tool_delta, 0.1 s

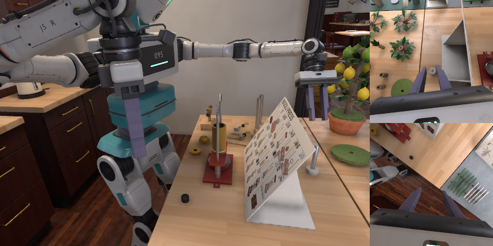R -110 221 414, 0 100 0, 29 -1 -96, 68. L 460 346 767, -3 87 -50, -100 -1 5, 32. Base. Camera 571, -2 41 91, 100 6 0

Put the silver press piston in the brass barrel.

R500500500500500500500 L477496542501501500500 B500500500
